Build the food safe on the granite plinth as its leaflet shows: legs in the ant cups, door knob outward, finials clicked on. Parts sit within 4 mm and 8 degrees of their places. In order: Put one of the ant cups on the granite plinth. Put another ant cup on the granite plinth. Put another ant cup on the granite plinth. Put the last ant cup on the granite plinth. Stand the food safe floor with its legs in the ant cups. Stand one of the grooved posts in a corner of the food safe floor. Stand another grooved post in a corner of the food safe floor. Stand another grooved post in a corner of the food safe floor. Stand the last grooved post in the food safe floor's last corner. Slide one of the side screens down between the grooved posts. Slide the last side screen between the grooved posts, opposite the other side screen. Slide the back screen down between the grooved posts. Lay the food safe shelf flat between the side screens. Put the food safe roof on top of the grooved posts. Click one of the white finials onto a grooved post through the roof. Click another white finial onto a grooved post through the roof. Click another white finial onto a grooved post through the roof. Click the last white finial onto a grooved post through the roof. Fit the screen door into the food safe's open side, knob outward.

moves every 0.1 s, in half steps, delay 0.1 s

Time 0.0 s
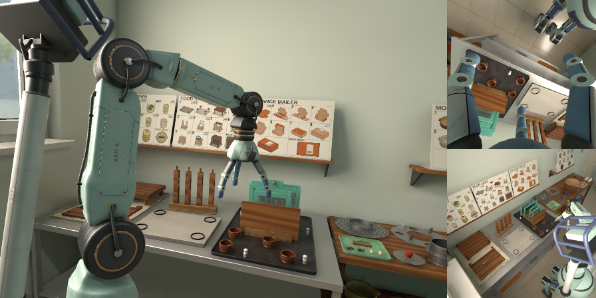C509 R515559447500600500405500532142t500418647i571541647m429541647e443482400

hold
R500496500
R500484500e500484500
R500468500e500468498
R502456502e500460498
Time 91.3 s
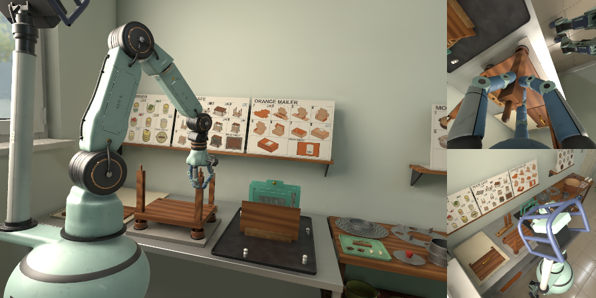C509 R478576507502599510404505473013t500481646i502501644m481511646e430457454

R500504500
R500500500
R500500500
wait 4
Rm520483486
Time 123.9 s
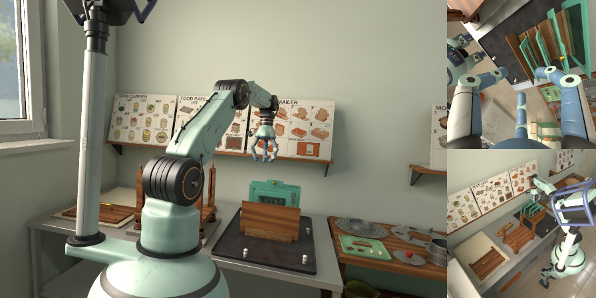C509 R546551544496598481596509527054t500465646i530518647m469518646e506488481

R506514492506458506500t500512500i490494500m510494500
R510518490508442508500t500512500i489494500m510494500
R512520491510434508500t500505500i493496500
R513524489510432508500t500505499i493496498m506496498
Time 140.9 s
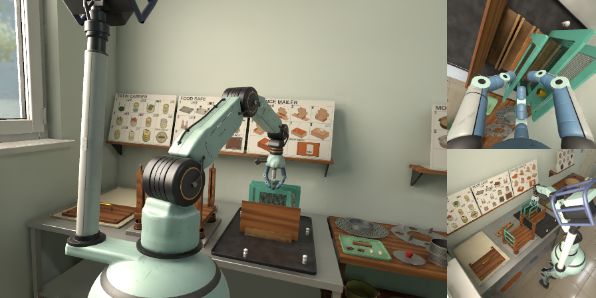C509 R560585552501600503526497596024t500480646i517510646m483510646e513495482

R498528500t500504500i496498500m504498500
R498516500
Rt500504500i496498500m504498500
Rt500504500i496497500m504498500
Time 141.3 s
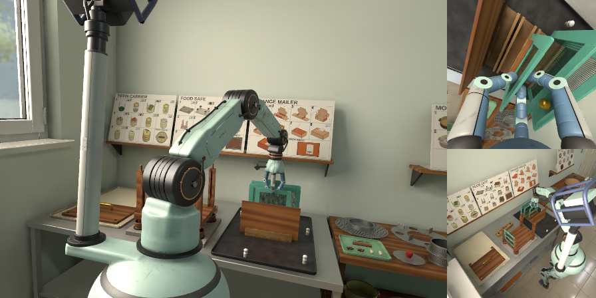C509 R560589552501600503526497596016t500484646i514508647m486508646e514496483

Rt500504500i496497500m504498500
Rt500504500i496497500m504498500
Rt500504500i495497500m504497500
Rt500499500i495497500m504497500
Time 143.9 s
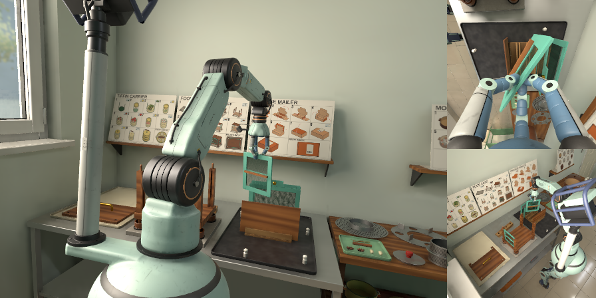C509 R534544545501600502579498561000t500489646i505504646m495504645e493471466

R409436478498550502500
R405438478500550502500
R405440480500548502500
R405440478498550502500
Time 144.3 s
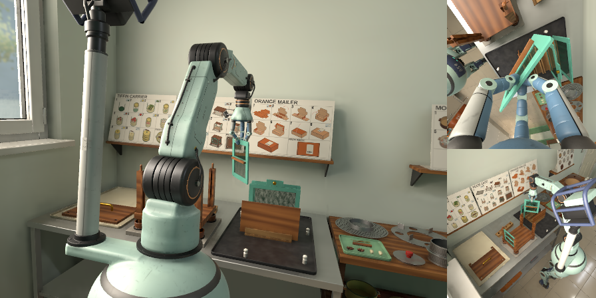C509 R514530540502600502596498528000t500489646i505504646m495504645e483463457

R405440478498550502500
R407442480498548502500
R413448482500544502500
R427460485500538502500
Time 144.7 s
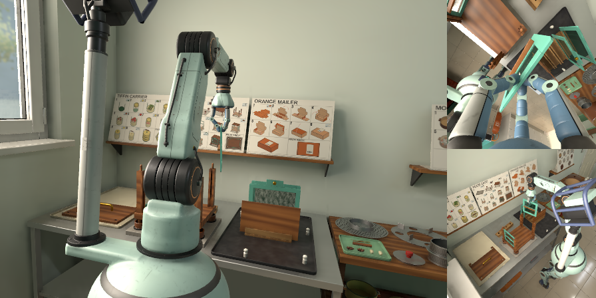C509 R493517535501600500600499491000t500489646i505504646m495504645e476459449

R454488490498524502500
R482512495
R496516500500502500500
hold
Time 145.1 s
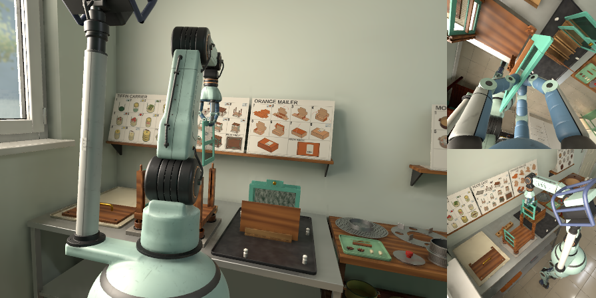C509 R485515533501600500597499476000t500489646i505504646m495504645e475458447

R500500500500500502500
hold
R502500500500500500500
hold
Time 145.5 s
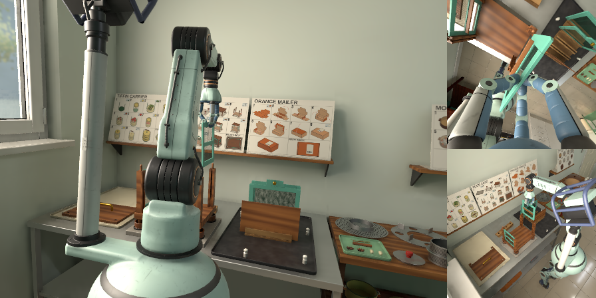C509 R485516533500600500597500476000t500489646i505504646m495504645e475458447

hold
hold
R500504500500500502500
R502510500502500506500
R502512500
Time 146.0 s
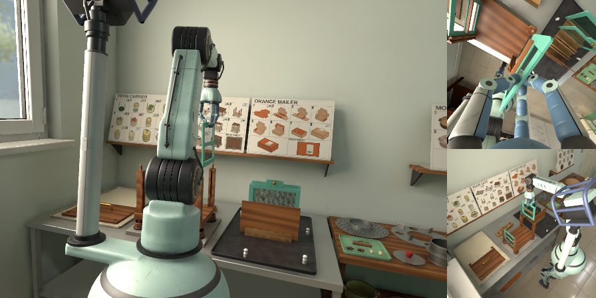C509 R485516533499600500597501476000t500489646i505504646m495504645e475458447

R502510498500500502500
R500510498
R500512500
R500512500
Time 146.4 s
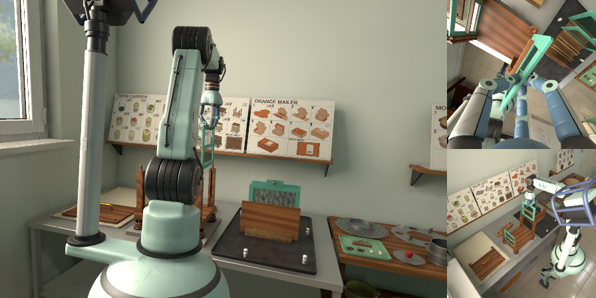C509 R485519533498600500597502476000t500489646i505504646m495504645e475458447

R500510500
R500510500
R500512500
R500510500
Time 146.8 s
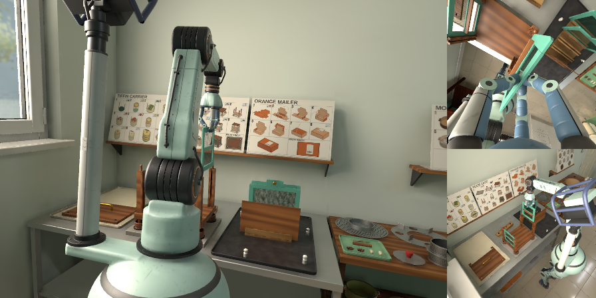C509 R485521533498600500597502476000t500489646i505504646m495504645e475458447

R500510500m522486482
R500510500
R500512500
R500512500
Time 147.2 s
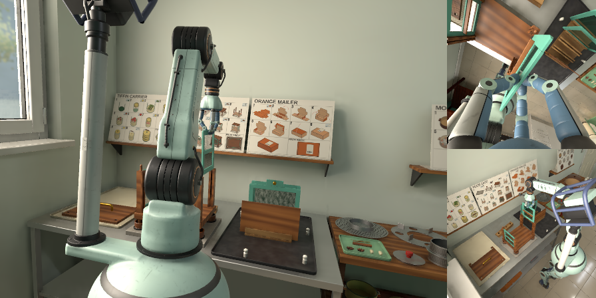C509 R485524533498600500597502476000t500489646i505504645m495504645e475458447

R500510500
R500512500
R500512500
R500498502
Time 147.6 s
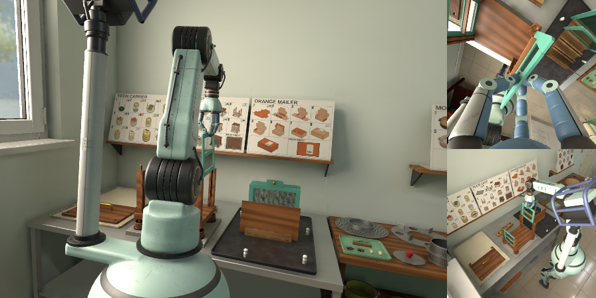C509 R485526532498600501597502476000t500489646i504504645m494504645e475458447

hold
hold
hold
hold
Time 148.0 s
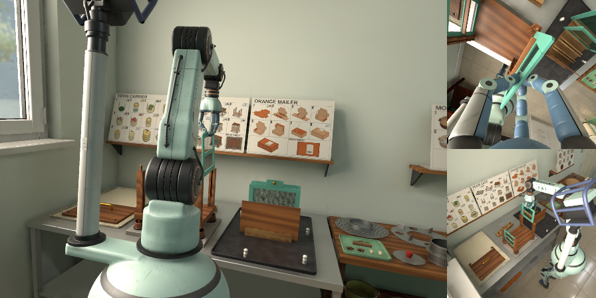C509 R485525533498600500597502476000t500489646i504504645m494504645e475458447

hold
R500490502
R500480500
R500484500
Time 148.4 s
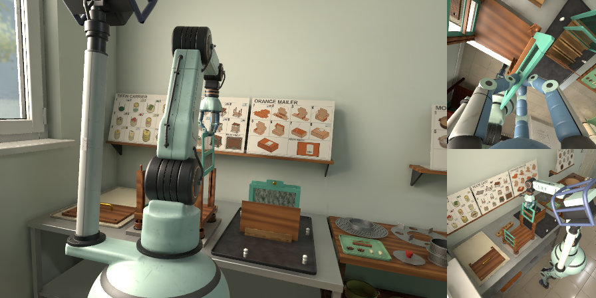C509 R485524533498600500597502476000t500489646i504504645m495504645e475458447

hold
hold
hold
hold
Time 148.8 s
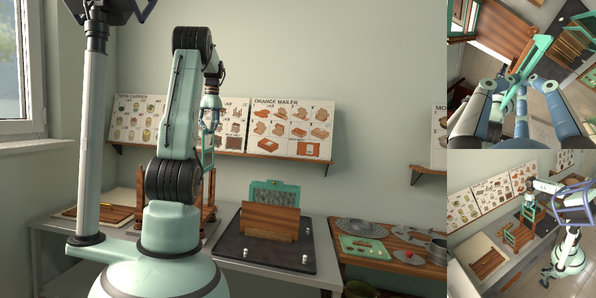C509 R485522533498600500597502476000t500489646i504504645m495504645e475458447

hold
R500500498500500502500
R500500496500498506500
R500502498500498506500
R500508500
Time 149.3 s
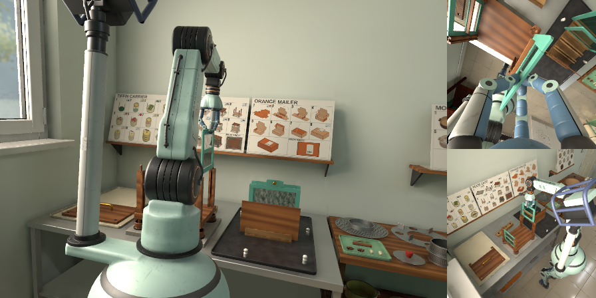C509 R485523532495600500597505477000t500489646i504504645m495504645e476458447

R500512500
R500512498
R500510498
R500510500
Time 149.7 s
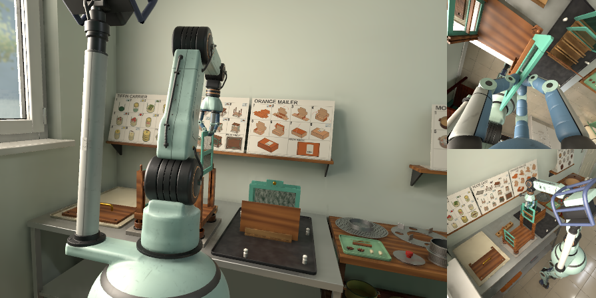C509 R485525532495600500597505477000t500489646i504504645m495504645e476458447

R500510500
R500510500
hold
hold
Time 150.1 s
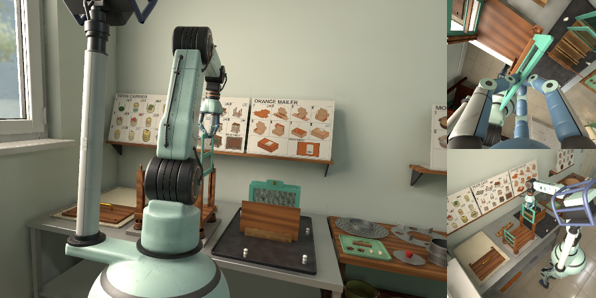C509 R485527532495600500597505477000t500489646i504504645m495504645e476458447

R500526500
R500554500
R500572500
R500580500
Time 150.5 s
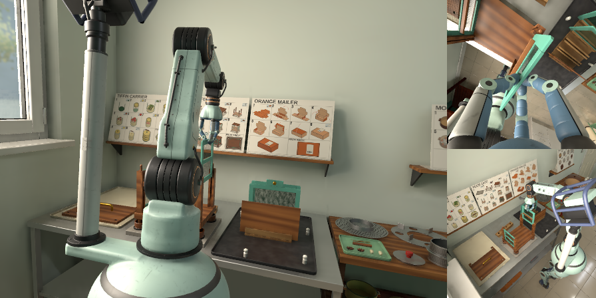C509 R485537532495600500597505477000t500489646i504504645m495504645e476459449

R500584500
R500586500
R500584500
R500582500502502500500
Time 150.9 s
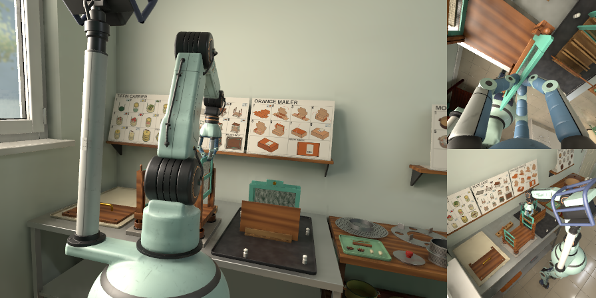C509 R485556533494600500597505477000t500489646i504504645m495504645e477461454

R500566500
R500548498
R500534498
R500526498
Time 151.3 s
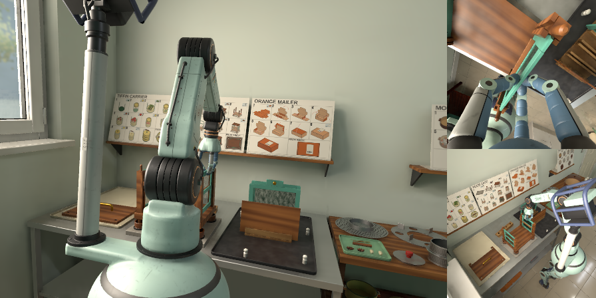C509 R485568533494600500597506476000t500489646i504504645m495504645e478463458

R500514500
hold
hold
R500500500
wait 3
R500500500
hold
hold
Ri479485482m521486482
Rt500515492i485489488m514490488
R500502500t500504498i497497497m503497497
R500504500t500499500i504501500m496501500
Rt500497500i506501500m494501500
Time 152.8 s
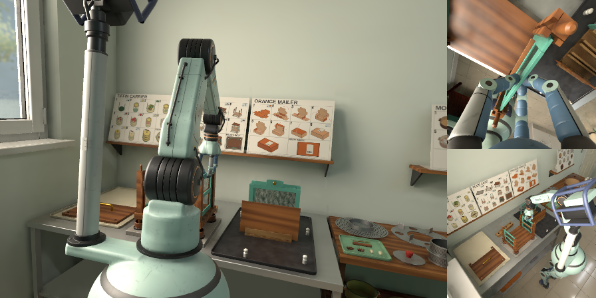C509 R485570533494600501597506476002t500488646i505505645m494505645e478463459

Rt500495500i509503501m492503501
Rt500493499i511504501m491503501
Rt500494500m493503502
Rt500499500i504502501m496502501
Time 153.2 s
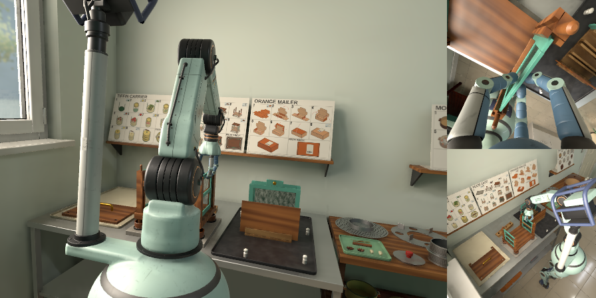C509 R485570533494600501597506476018t500482646i515508646m485508645e478463459

Rm499501501
hold
R500492502t500499500i501501500m499501500
R500468502
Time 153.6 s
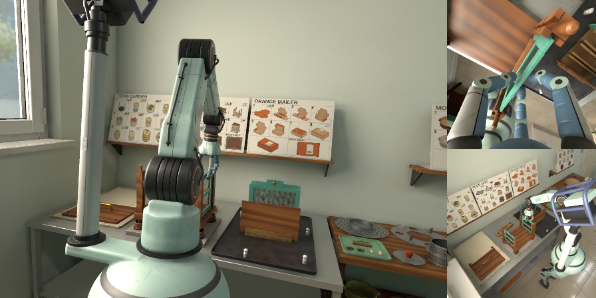C509 R485570533494600501597506476022t500482646i517509647m483509647e478463459

R504446502500496498500
R518440509502482498500i499500500m500501500
R535450518504466498500i499500500
R557480529506448496500
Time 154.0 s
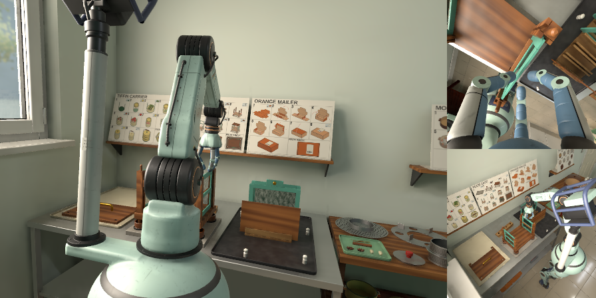C509 R487559534495600502599505486024t500480646i518510647m482510646e478462455

R572506535508436494500
R578516538508430494500
R578516538508428492500
R578516536510428490500
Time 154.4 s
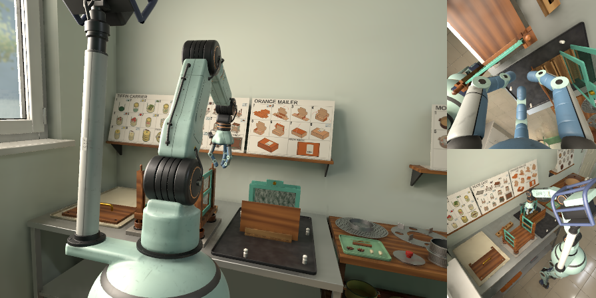C509 R503559542497600505594501534024t500480646i517510647m483510646e484466462

R578516536510428490500
R578516538509428488500
R576518538507430486500
R576518538507430486500
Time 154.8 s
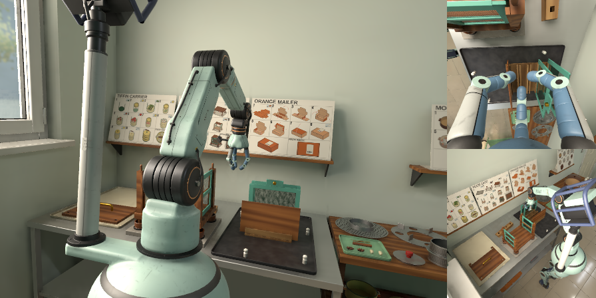C509 R520563550500599511562491578024t500480646i517510647m483510646e491472469

R576516538507430486500
R578516536507428484500
R580518536507428484500
R578516538507430482500
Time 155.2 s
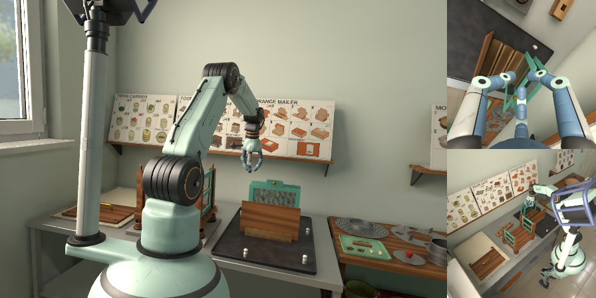C509 R538566559503599517512483598024t500480646i517510647m483510646e500480476

R576516538505432482500
R574516535505432480500
R574518535505432480500
R572522535503436480500
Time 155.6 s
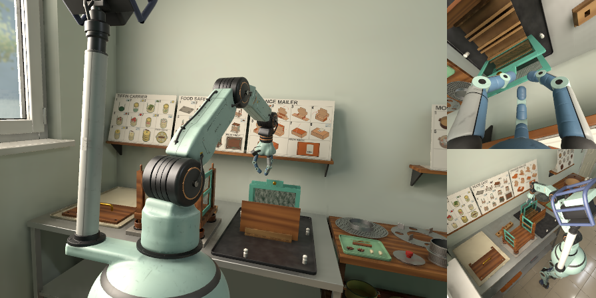C509 R555570567506597522459482589024t500480646i517510647m483510646e509491482

R562528535503446482500
R539532526503466488500
R517530515502486494500
R506518506502496498500
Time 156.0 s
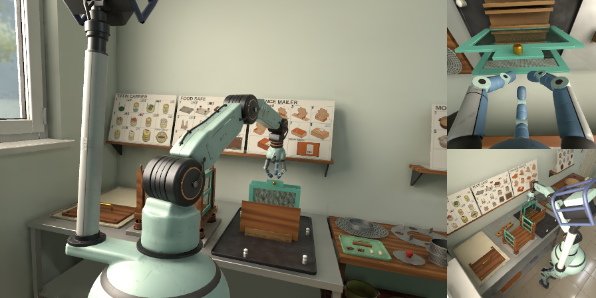C509 R566576574508596526430487570024t500480646i517510646m483510646e515502486

hold
hold
R500502502
R502516506
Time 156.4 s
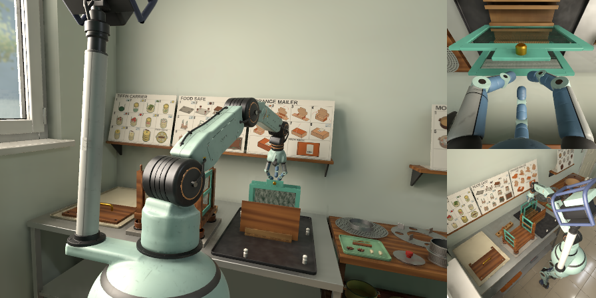C509 R567578574508596526429487570024t500480646i517510647m483510646e515503487

R504532510
R503540512502498500500
R504538510
R502532508
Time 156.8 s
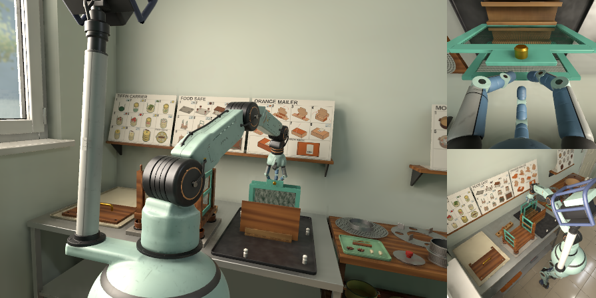C509 R567584576507596527429486569024t500480646i517510646m483510646e516508489

R502524508t500505500i496498500m504498500
R502516504
Ri496497500m504497500
Rt500505500i496497500m504497500
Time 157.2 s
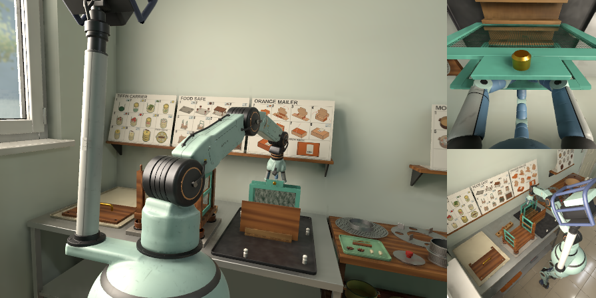C509 R568589578507596527429486569017t500484646i514509647m485509646e517511490

Ri496497500m504497500
Rt500505500i495498500m504498500
Rt500505500i495498500m501500500
Rt500505500i495498500
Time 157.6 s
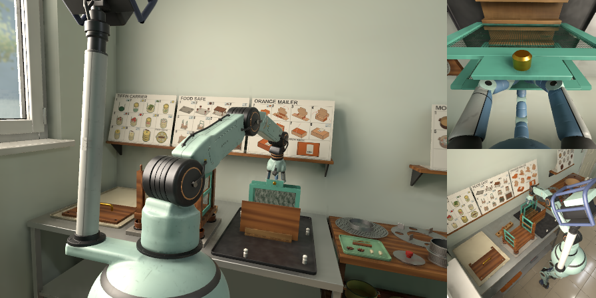C509 R568589578507596527429486569009t500489647i510506647m488507647e517510490

Rt500506500i495497500m500500499
Rt500502499i498499499m503498498
Rt500508495i489494493m513492493
Rt500515490i481489485m523487486
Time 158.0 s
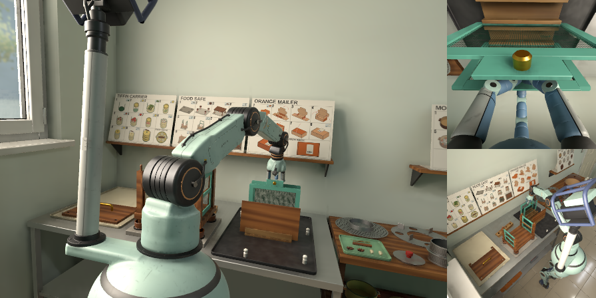C509 R568589578507596527429486569005t500492647i507504647m486508647e517510490

Rt500520486i475486479m528484479
Rt500519487m527484480
hold
hold
R500486500
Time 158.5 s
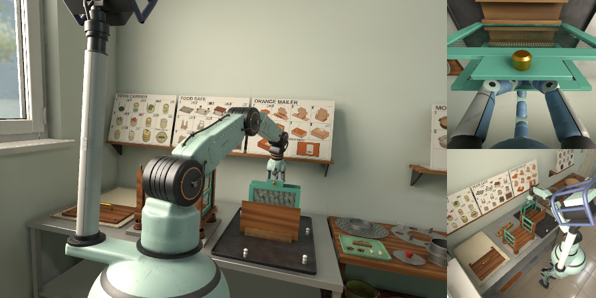C509 R568589578507596527429486569000t500494645i505503645m489507646e517511490

R500472500
R500466500
R498464500
R490452500
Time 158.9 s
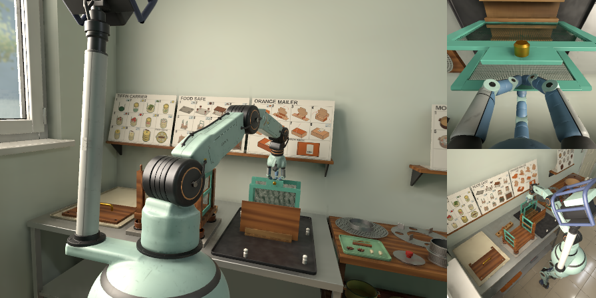C509 R567582578507596527429486569000t500494645i505503645m489507646e516508489

R480434497
R458414494498500500500i477487481
R440406493
R434400493498500502500
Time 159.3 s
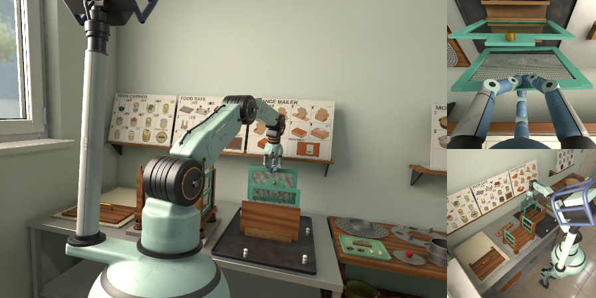C509 R559564576508596527429486569000t500494645i505503645m489507646e510497485

R432398491496498502500
R434400491
R430400491
R424404491496500502500
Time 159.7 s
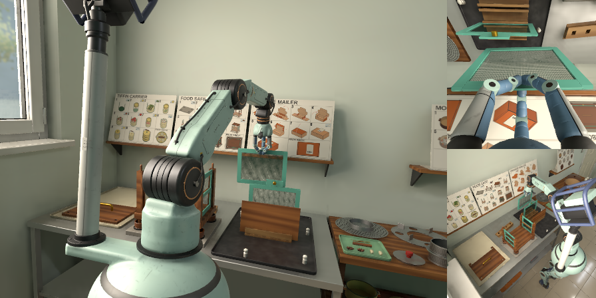C509 R544542574507596525428487569000t500494645i505503645m489507646e501485481

R418412488
R406430488
R393444485496498502500
R385460485
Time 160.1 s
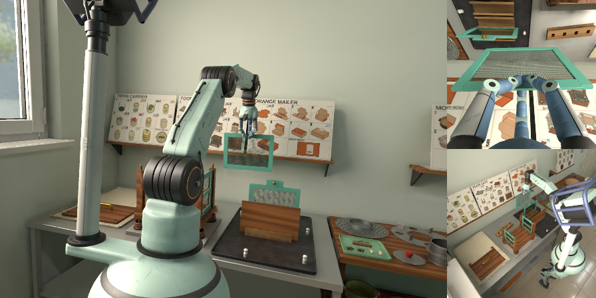C509 R523526571506597523428488569000t500494645i505503645m489507646e491477475

R382472487
R383476485498500502500
R381476485496498502500
R381476485
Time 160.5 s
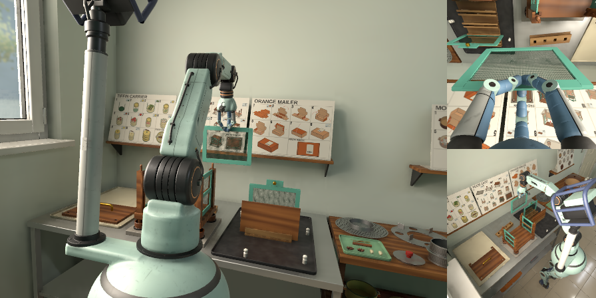C509 R497520567506597522428489568000t500494645i505503645m489507646e480470469

R381478485
R383478485498500502500
R383476485496500502500
R393480485
